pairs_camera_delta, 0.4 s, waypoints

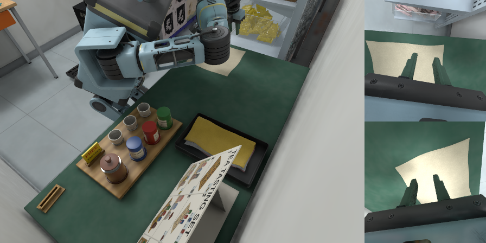R 136 -368 1053, 17 57 80, -74 -47 49, 34. L 278 -486 1152, 25 50 83, 74 46 -50, 34. Base. Camera 729, -4 -62 -78

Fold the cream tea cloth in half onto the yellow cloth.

R: position x=-8 y=-7 z=+6 rotation rx=+2.8 ry=-5.3 rz=-3.7 | L: position x=-17 y=-21 z=+20 rotation rx=+3.2 ry=-5.4 rz=-3.5 | base forward=+0 left=+0 turn_left=+0.0
